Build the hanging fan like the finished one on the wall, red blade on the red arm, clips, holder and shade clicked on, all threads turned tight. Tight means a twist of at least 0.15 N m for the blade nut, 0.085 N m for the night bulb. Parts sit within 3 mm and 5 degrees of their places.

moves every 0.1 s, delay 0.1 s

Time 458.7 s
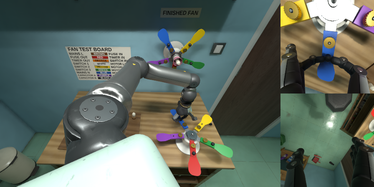C542 R631579221499600499457500590126t500425645i523574647m500574647r477574647e590496158 L563666371503600501408503462013t500517629i523412641m500487631r477411640e493567370 E564542

L498498499t500502500i500502501m500499500
L492488500t500505500m500496500
L483478503501499500500t500507500i500493495m500491500r500493495
L464481508501498500500t500505500i500488492m500491499r500489492
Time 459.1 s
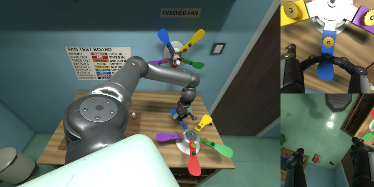C542 R631579221499600499457500590126t500425645i523574647m500574647r477574647e590496158 L562664371503600501408503462017t500519629i523413641m500485631r477412641e491566370 E564542

L446491512501497500500i500488492m500494500r500489492
L435498515501496501500i500491493m500498500r500491493
L435501516501495501500
L434502516501494501500i500496496r500496496
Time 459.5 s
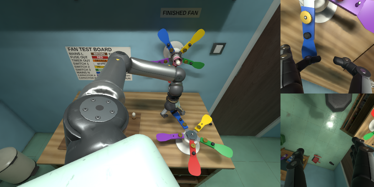C542 R631579221499600499457500590126t500425645i523574647m500574647r477574647e590496158 L542659376502600503409504458029t500524628i523402633m500477630r477402633e471561372 E564542

L435503515501494501500
L434503514501494501500i500498498r500498498
L435504513501493500500i500498498
L435505513501493500500
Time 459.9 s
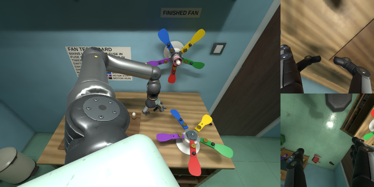C542 R631579221499600499457500590126t500425645i523574647m500574647r477574647e591496158 L513660384501600505413503450030t500524628i523401633m500477630r477398630e448555368 E564542

L433506513501493501500i500496496
L434507513501493501500i500497498e467486482
L434508512501493501500e470487481
L436508511501494501500i500496496e476488483
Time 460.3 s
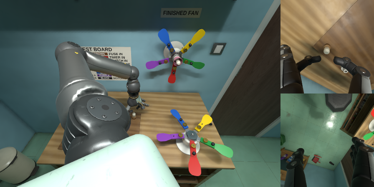C542 R631579221499600499457500590126t500425645i523574647m500574647r477574647e591496158 L484663391499600507419503441030t500524628i523401632m500477630r477397629e431548360 E564542

L434509511501494501500i500498498e478489483
L434509511502495501500
L434509511502496501500
L434510511501496501500
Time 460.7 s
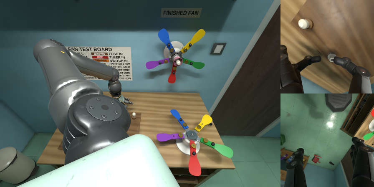C542 R632579221499600499457500590126t500425645i523574647m500574647r477574647e591496159 L456667397497600508425503434029t500524628i523398629m500477630r477397629e421543353 E564542

L434510511501497501500
L433510511502498501500
L435509511502499501500e497504498
L434509511e499511501
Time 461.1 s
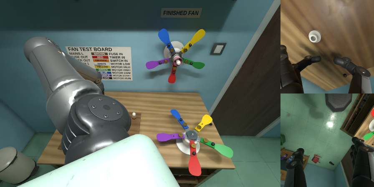C542 R632579221499600499457500590126t500425645i523574647m500574647r477574647e591496159 L427672402495599510428503431029t500524628i523398629m500477630r477397629e418541350 E564542

L436509511501500501500
L441509510502501502500
L448507510
Re500500501 L463503510502501501500e493522495
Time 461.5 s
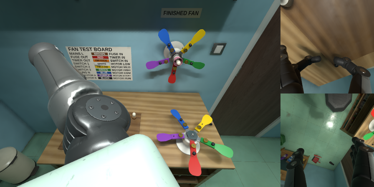C542 R632579221499600499457500590126t500425645i523574647m500574647r477574647e591496159 L400677408494599511428503431029t500524628i523398629m500477630r477397629e419546351 E564542

L480502504e482525483
L488503499501501501500e481527479
L490504498500501501500e487531482
L492505498e495526490
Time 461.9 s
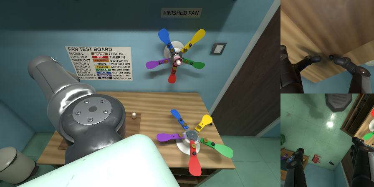C542 R632579221499600499457500590126t500425645i523574647m500574647r477574647e591496158 L388678411493599513427504432029t500524628i523398629m500477630r477397629e413557346 E564542

L492505499e500521496
L491505502e504523498
L493509501e506527498
L497508498e505521499
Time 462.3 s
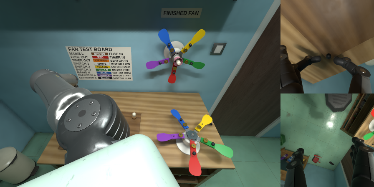C542 R632579221499600499457500590126t500425645i523574647m500574647r477574647e591496159 L384681411493599513426503432029t500524628i523398629m500477630r477397629e412567343 E564542

L499503497e502509499
L500499498
hold
hold
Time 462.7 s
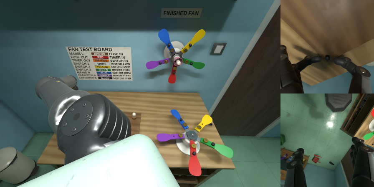C542 R632579221499600499457500590126t500425645i523574647m500574647r477574647e592496159 L384684411493599513427503432029t500524628i523398629m500477630r477397629e413573342 E564542

hold
hold
L500499499
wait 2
L500488499
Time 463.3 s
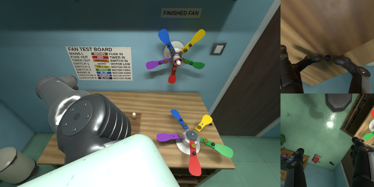C542 R632579221499600499457500590126t500425645i523574647m500574647r477574647e591496159 L384684411493599513427503432029t500524628i523398629m500477630r477397629e413573342 E564542

L500476498e489489492
L499465497e485483489
L499458497
L499455498
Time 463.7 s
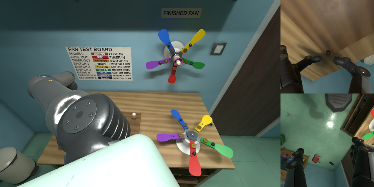C542 R632579221499600499457500590126t500425645i523574647m500574647r477574647e591496158 L384675411492599513427503432029t500524628i523398629m500477630r477397629e409568339 E564542

L500456499
L500461499
L500466499
L499472499
